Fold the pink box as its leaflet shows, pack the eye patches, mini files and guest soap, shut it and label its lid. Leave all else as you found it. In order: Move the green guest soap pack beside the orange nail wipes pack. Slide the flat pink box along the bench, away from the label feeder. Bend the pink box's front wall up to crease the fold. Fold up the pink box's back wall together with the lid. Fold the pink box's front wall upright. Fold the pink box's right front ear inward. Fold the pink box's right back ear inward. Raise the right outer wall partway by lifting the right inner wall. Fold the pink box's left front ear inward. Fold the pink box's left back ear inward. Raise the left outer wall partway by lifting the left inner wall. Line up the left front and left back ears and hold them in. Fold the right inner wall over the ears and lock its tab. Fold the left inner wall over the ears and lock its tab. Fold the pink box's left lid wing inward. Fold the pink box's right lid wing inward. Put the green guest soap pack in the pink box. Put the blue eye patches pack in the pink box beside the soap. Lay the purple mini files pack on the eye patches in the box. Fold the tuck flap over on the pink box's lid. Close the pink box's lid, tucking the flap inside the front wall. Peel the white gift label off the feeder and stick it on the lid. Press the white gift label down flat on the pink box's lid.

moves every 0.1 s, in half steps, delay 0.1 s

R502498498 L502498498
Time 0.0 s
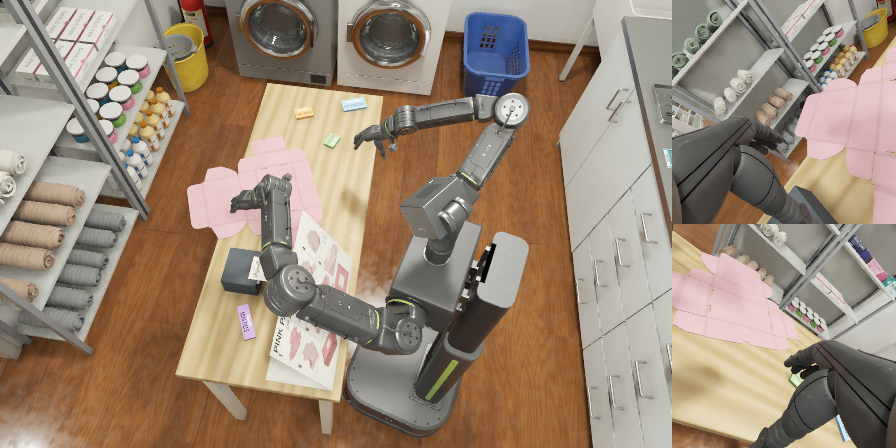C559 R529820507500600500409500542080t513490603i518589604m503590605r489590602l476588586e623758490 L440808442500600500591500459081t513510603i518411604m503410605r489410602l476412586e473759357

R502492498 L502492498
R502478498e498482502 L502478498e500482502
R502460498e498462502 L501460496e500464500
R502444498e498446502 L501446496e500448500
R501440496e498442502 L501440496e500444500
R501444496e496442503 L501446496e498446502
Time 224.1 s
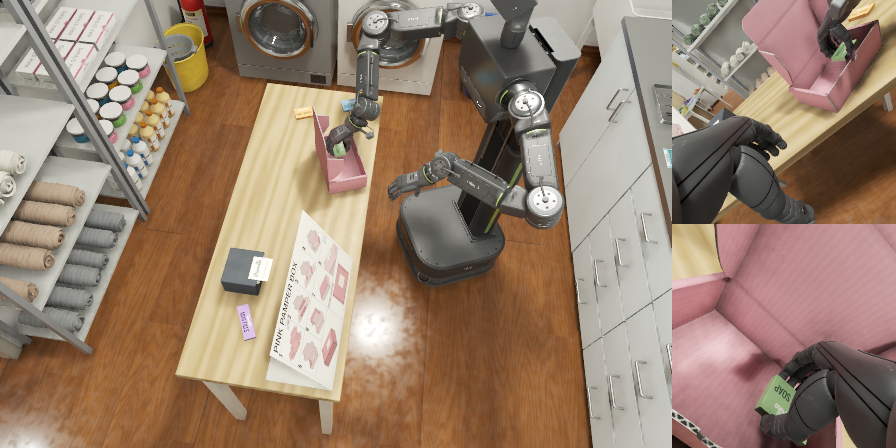C559 R504855535501600500403501476037t513513604i518563605m503563605r490563602l477560592e538782611 L556832473500600500600501490066t513500605i518422605m503422605r490421602l477420590e638776423

R503528504
R502518502
R500510502
hold
hold
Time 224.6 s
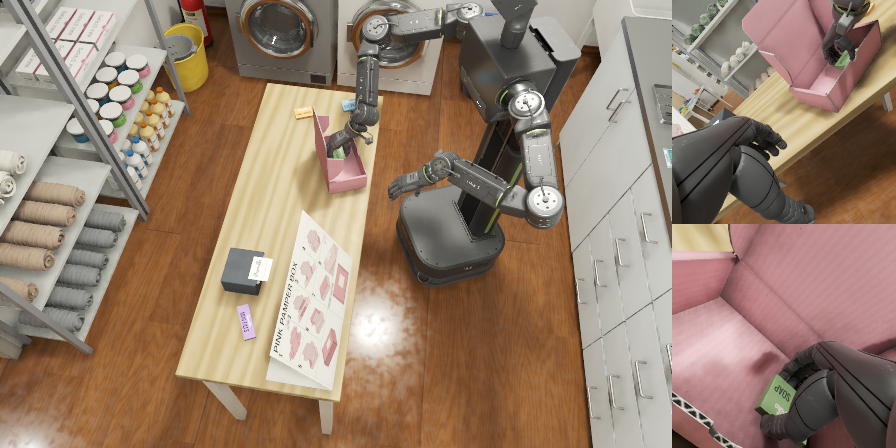C559 R504860535500600500403500476037t513513604i518563605m503563605r490563602l477560592e538785609 L556832473500600500600501490066t513500605i518422605m503422605r490421602l477420590e638776423

hold
Rt500511499i500495500m501497500r500498500
Rt500504500i500498500m500499500r500499500
Rt500499500i500501500m500501500r500501500l500501500
Rt500499500r500501500l500502500
Rt500499500i500502500m500502500r500502500l500503500
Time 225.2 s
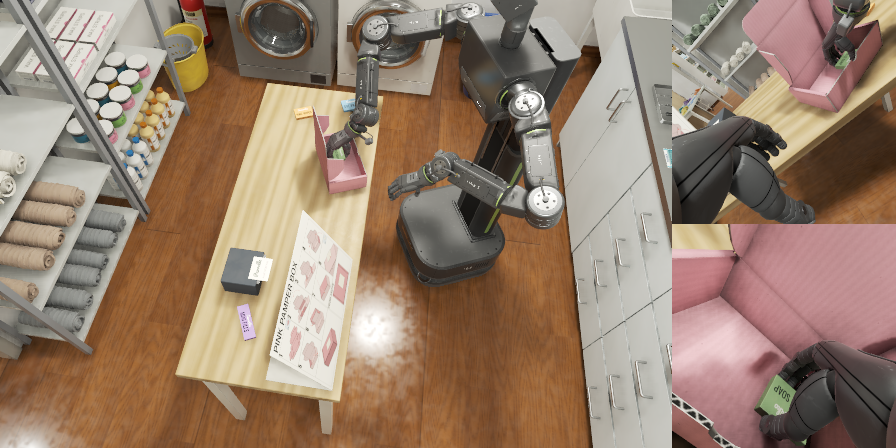C559 R504861535500600500403500476039t513512605i518564605m503564605r489563602l477560592e538785609 L556832473500600500600501491066t513500605i518422605m503422605r490421602l477420590e638776423

Rt500498500i500503500m500503500r500503500l500503500
Rt500495500i500506500m500506500r500507500l500507500
Rt500495500i500506500m500506500r500507500l500512500
Rm500505500
Ri500502500
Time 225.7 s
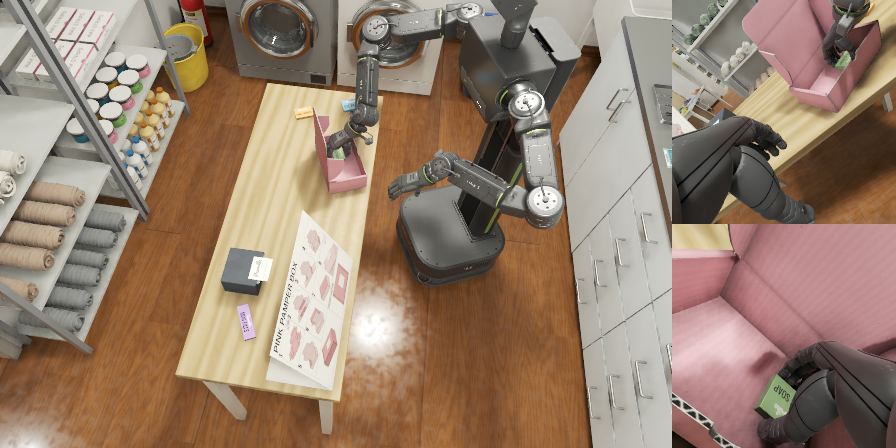C559 R504860535500600500403500476050t513507605i518570605m503570605r489570602l477570592e538785609 L556832473500600500600501490066t513500605i518422605m503422605r490421602l477420590e638776423

Rr500501500
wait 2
R507454503t500495500i500506500m500506500r500506500l500505498
R511412506t500489500i500512500m500511500r500512500l500508497
R527382518m500510500e494434537
R544382533500498500500l499506497e499430553
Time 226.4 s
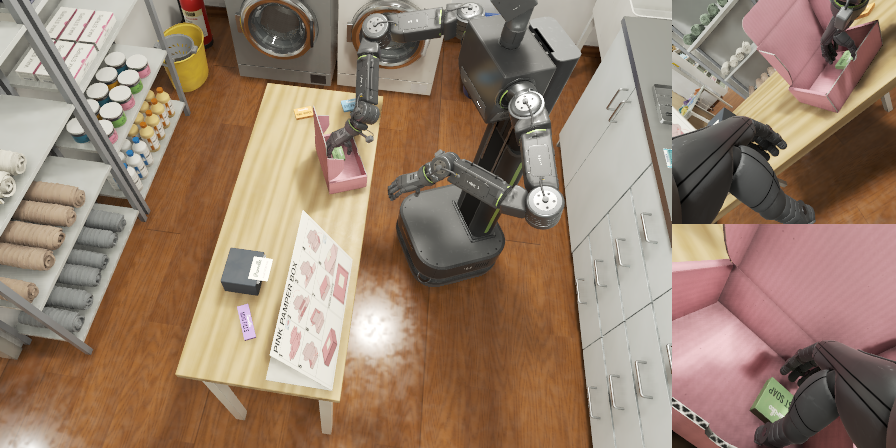C559 R505855535500600500403500476065t513500605i518578606m503578605r489579603l477578591e538782611 L556832473500600500600500490066t513500605i518422605m503422605r490421602l477420590e638776423

R560408555500490500500
R567438574500480500500
R554468582500470498500
R538490581500460498500
R521502574500454498500
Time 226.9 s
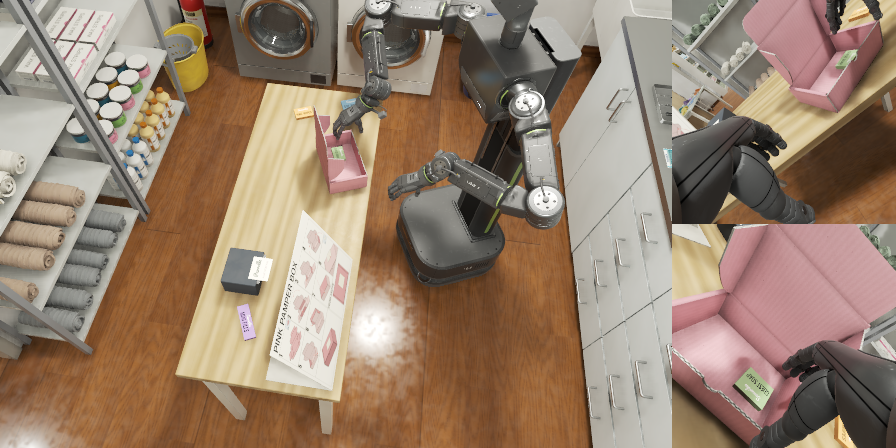C559 R515839545499600500405499468077t513495604i518584605m503584605r489584602l477581589e540772626 L556832473499600501600501490066t513500605i518422605m503422605r490421602l477420590e638776423

R514510569500452500500e541486586
R509512567500452500500e542484578
R507512566500452500500
R507512566500452500500
R507512566500452500500
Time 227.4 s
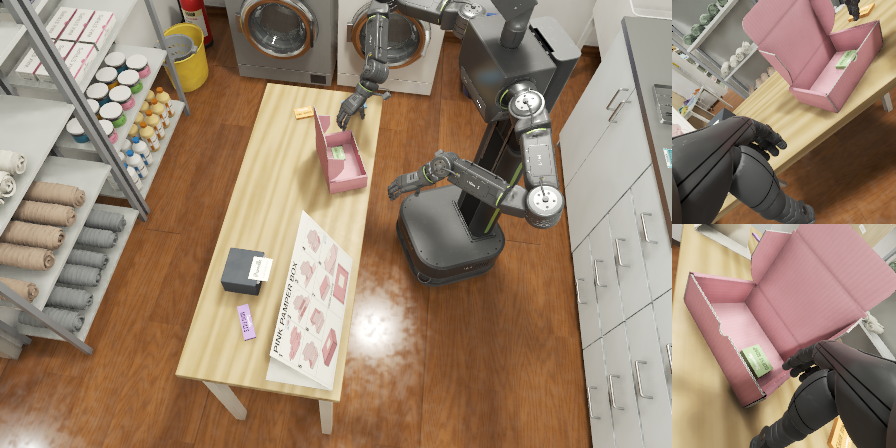C559 R517840559500600500420500440077t513495604i518584605m503584605r489584602l477581589e548769643 L556832474500600500600500490066t513500605i518422605m503422605r490421602l477420590e638776423

R507512566500452500500
R507512566500452500500
R507512566500452500500e535484539
R507510564500450500500e534494535
R505510564500450500500e535508537
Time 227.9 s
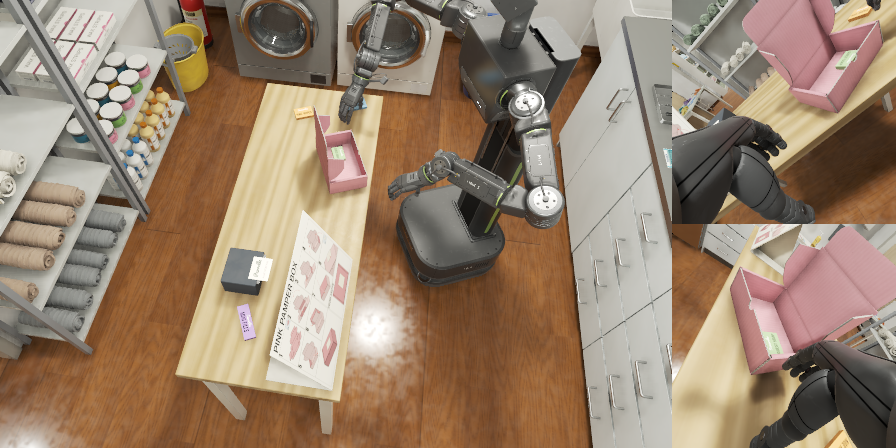C559 R519843572500600500444500417077t513495604i518584605m503584605r489584602l477581589e556766653 L556832474500600500600501490066t513500605i518422605m503422605r490421602l477420590e638777423

R505512564500450500500e530512531
R505512564500452500500
R505510564500452500500
R506510562498450500500
R509512563498450500500
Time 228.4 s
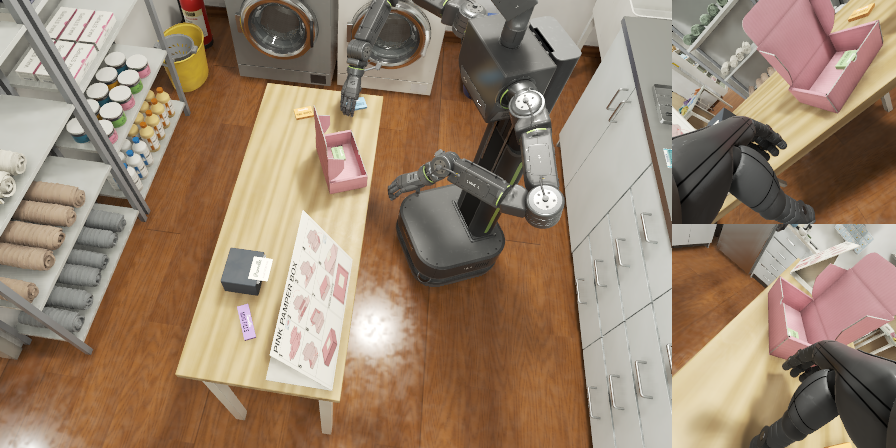C559 R519845584500600501474501404077t513495604i518584605m503584605r489584602l477581589e563768660 L556832474500600500600500490066t513500605i518422605m503422605r490421602l477420590e637776424

R509512563498450500500
R507512564500450500500
R507510564500450500500
R506510560500452500500
R505506544500466500500
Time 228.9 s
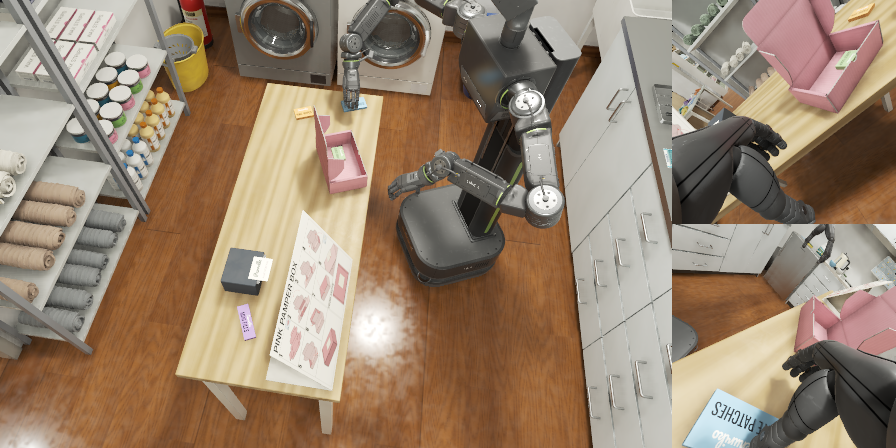C559 R520848597500600500507500400077t513495604i518584605m503584605r489584602l477581589e566771663 L556832474500600500600501490066t513500605i518422605m503422605r490421602l477420590e637776424

R504504524500480500500
hold
hold
hold
hold
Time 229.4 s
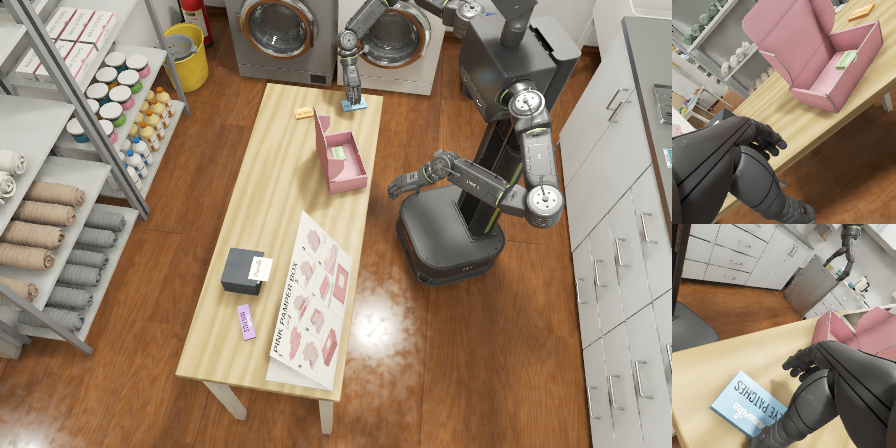C559 R521849602500600500523500403077t513495604i518584605m503584605r489584602l477581589e566772663 L556832474500600500600500490066t513500605i518422605m503422605r490421602l477420590e637776424

hold
hold
hold
R504498499 L504498499
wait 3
R505526503t500503500i500497500m500498500r500498500l500498501 L502500500
R507552505t500505500i500495500m500495500r500495500
R509562505e485516486
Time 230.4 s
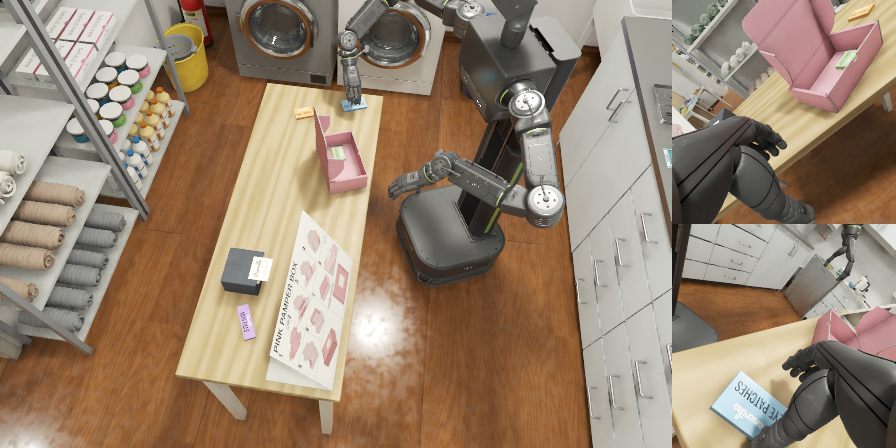C559 R521849602500600500522500403075t513495605i518583606m503583605r489584602l477580590e566772663 L556831474500600500600501490066t513500605i518422605m503422605r490421602l477420590e638776423

R507554503i500499500m500499500r500497500
R504540501t500508501i500497501m500498500
R504532501t500502500i500499500m500499500r500499500
R502522502t500506500i500497500m500498500
Rt500510500i500495500m500497500
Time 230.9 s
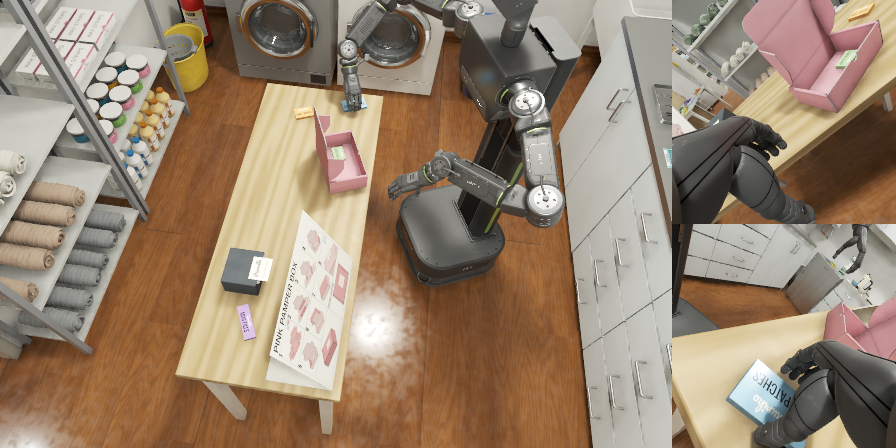C559 R522860603501600500522500403062t513503605i518578606m503579605r489579602l477579590e564775660 L556832474500600500600500491066t513500605i518422605m503422605r490421602l477420590e638776423

R502504500t500497500i500501500m500499500
Rm500501500
Rt500492499
hold
Rt500501500i500499500m500497500r500497500l500498501
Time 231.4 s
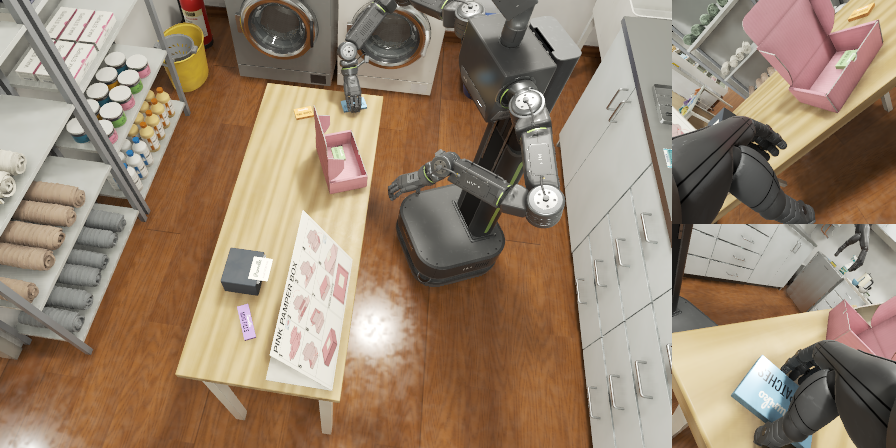C559 R522861603501600500522500403063t513502605i518578606m503578605r489579602l477579590e564776660 L556832474500600500600500491066t513500605i518422605m503422605r490421602l477420590e638776423

Rt500505500i500497500m500495500r500495500l500496502
Rm500495500r500495500l500495501
Rt500505500i500497500m500495500r500495500l500496501
Rt500505500i500497500m500495500r500495500l500495500
Rt500505500i500497500m500495500r500495500l500495500
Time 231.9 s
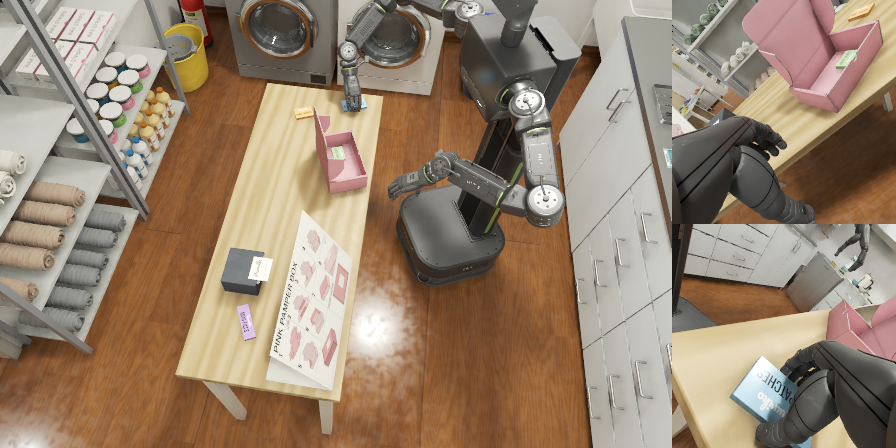C559 R522861603500600500522500403056t513505604i518575606m503573605r489573602l477574592e564776660 L556832474500600500600500490066t513500605i518422605m503422605r490421602l477420590e638776423

Rt500499500i500497500m500500499r500495500l500496500
Ri500497500m500501500r500501500l500495500
Ri500497500r500501500l500495500
Ri500497499l500496500
Rt500503500i500501500m500499500l500503500
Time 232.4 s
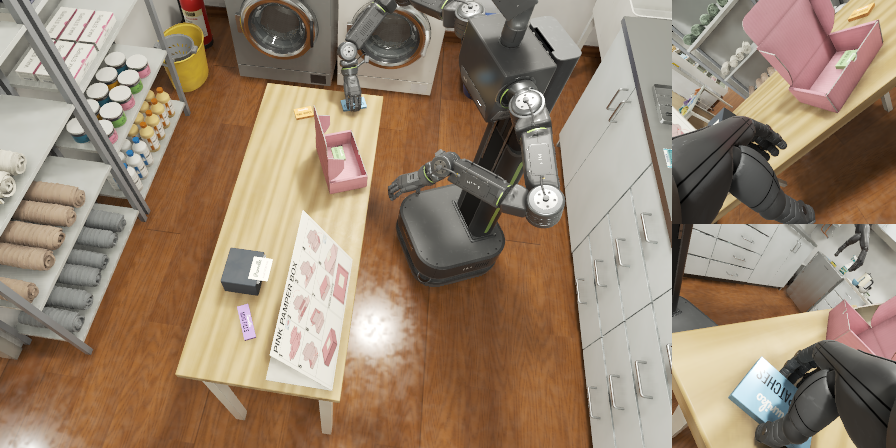C559 R522861603500600500522500403054t513505604i518571606m503572605r489571602l477565592e564776660 L556832474500600500600500490066t513500605i518422605m503422605r490421602l477420590e638776423

Rt500509500i500499500m500497500r500499500
Rt500514499i500495500m500496499
Rt500514499i500492499m500496499r500498500
Rt500514499i500491499m500494499l500499500
Ri500491499r500497500l500498500
hold
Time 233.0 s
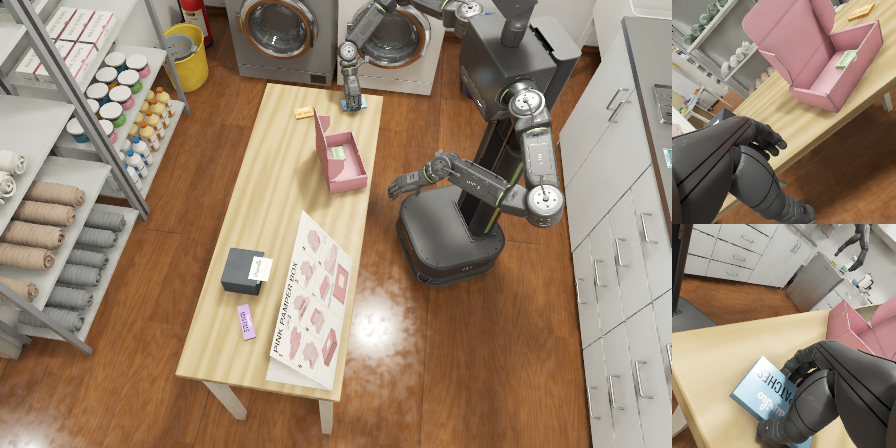C559 R522861603500600500522500403050t513508604i518570605m503570605r489570602l477567592e564776660 L556832474500600500600500490066t513500605i518422605m503422605r490421602l477420590e638776423

hold
R501454496500502500500
R500412490500506500500
R501386471500518500500
R500386453500532500500
R500400439500542500500
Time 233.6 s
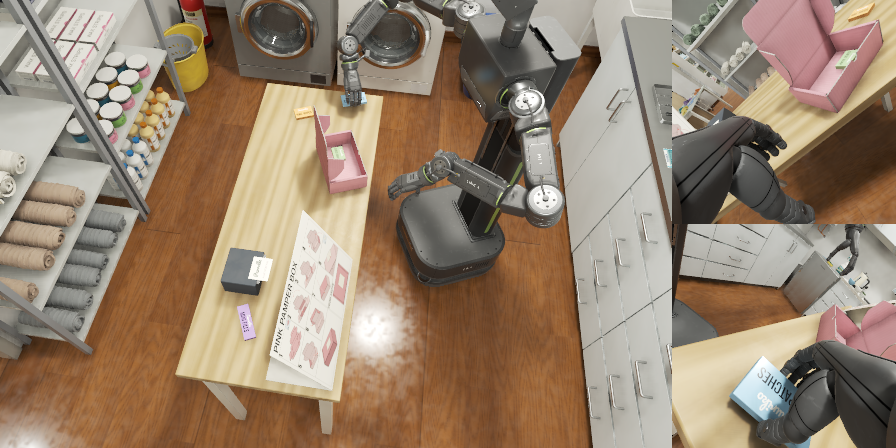C559 R521852601500600500519500402050t513507605i518570605m503570605r489570602l477566592e566773662 L556832474500600500600500490066t513500605i518422605m503422605r490421602l477420590e638776423

R498414431500546500500e505468505 Le498500498
R500432427498548500500e495470497
R499450425498548500500
R499468425498550500500
R500482427500550500500
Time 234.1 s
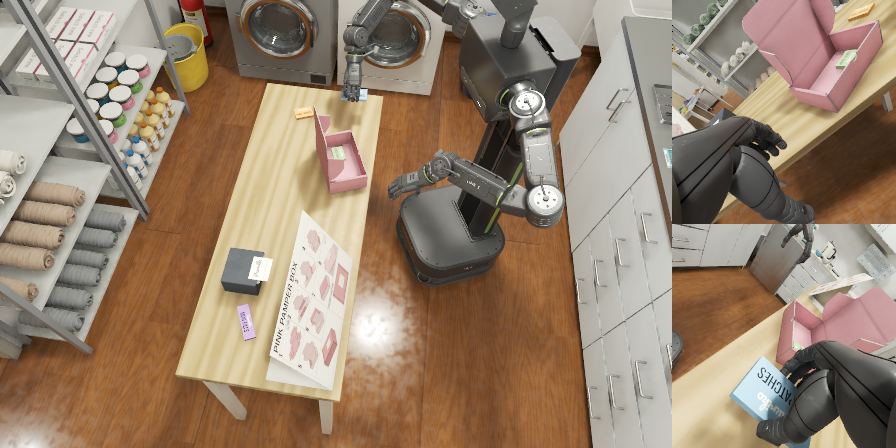C559 R521835588500600501489501401050t513507605i518570605m503570605r489570602l477566592e567767664 L556832474500600500600500491066t513500605i518422605m503422605r490421602l477420590e638776423

R500490427500550500500
R500494427498548500500
R499496425498548500500
R499498425498548500500
R501498425498550500500
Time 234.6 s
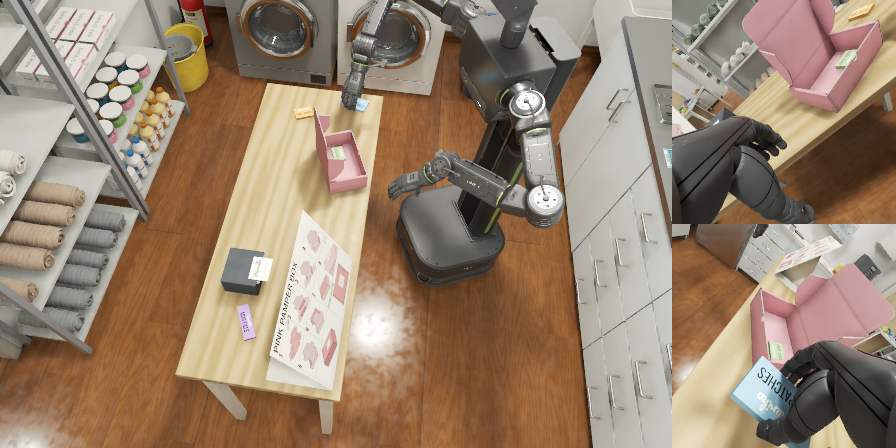C559 R520833574500600501457501410050t513507605i518570605m503570605r489570602l477566592e560763658 L556832474500600500600500491066t513500605i518422605m503422605r490421602l477420590e637776423

R499498425498550500500e447508438
R497498425498550500500e446508434
R498498427498550502500e447512428 Le502506500
R498500427498550502500e448518424
R500502427498550502500e449518415
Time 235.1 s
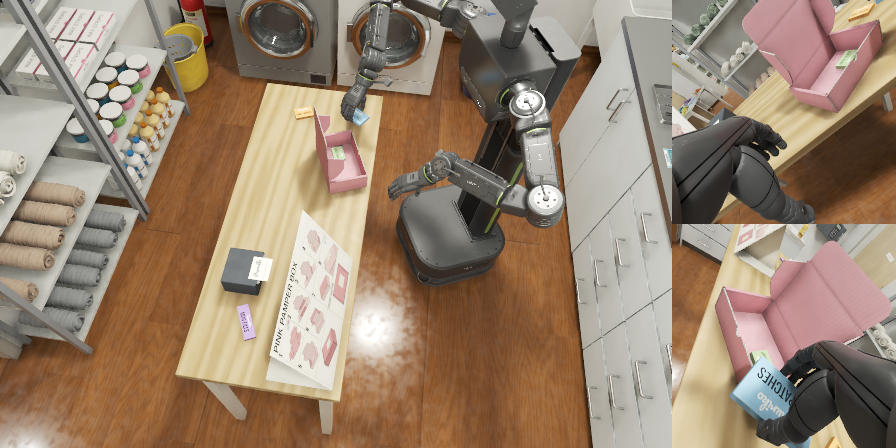C559 R520833559501600501430501429050t513507605i518570605m503570605r489570602l477566592e550765646 L556832473500600500600501491066t513500605i518422605m503422605r490421602l477420590e638775423

R500506427498550502500
R499510425498550500500
R497518423498550500500
R496522419498548500500
R488526405498540502500e468514372
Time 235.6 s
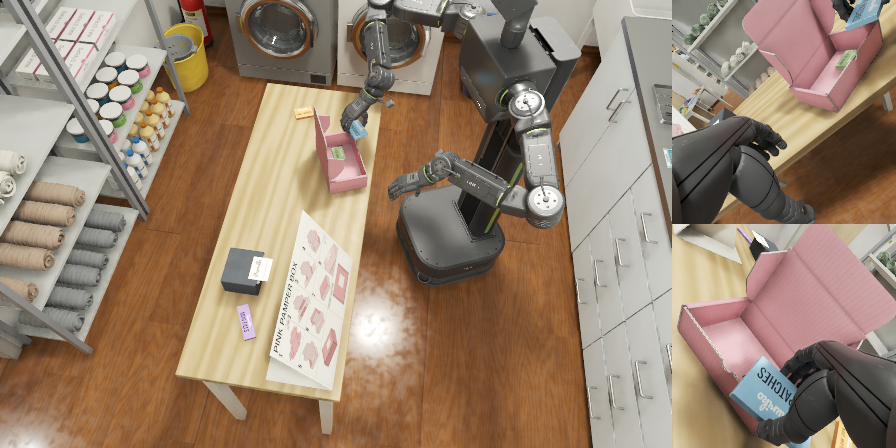C559 R519835545501600500410501456050t513507605i518570605m503570605r489570602l477566592e541769628 L556832473500600500600501491066t513500605i518422605m503422605r490421602l477420590e638776423

R477528388500532502500e475508354
R465526376500520502500e485506352
R461524377e497516361
R470516410e502514406
R483508450
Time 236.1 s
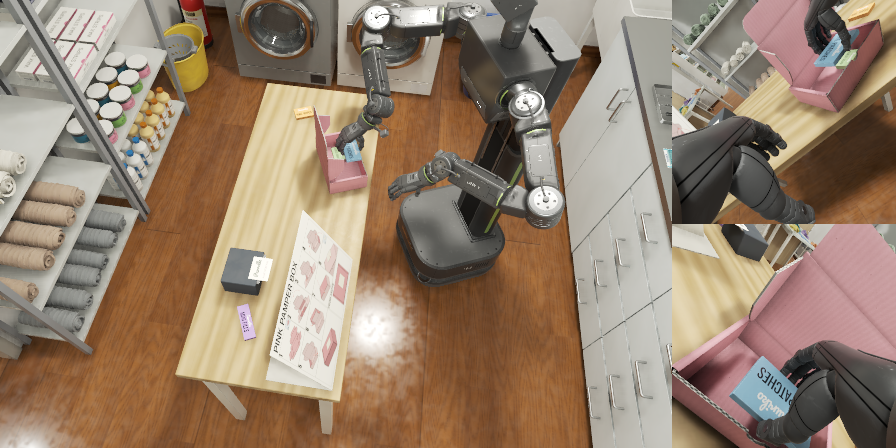C559 R514841523501600501403501476050t513507605i518570605m503570605r489570602l477566592e536772601 L556832473500600500600501491066t513500605i518422605m503422605r490421602l477420590e638776423

hold
hold
hold
hold
hold
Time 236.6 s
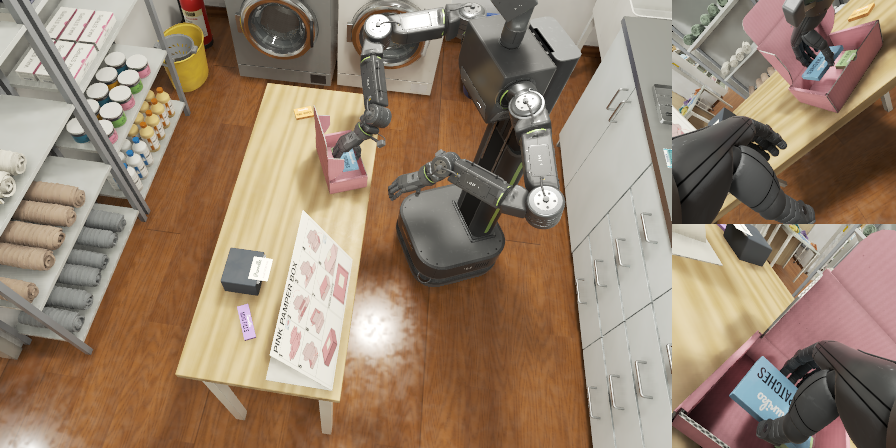C559 R512842516500600500403500476050t513507605i518570605m503570605r489570602l477566592e537773594 L556832474499600500600501490066t513500605i518422605m503422605r490421602l477420590e638776423

hold
hold
R501498504
hold
R501498504
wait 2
R498528502
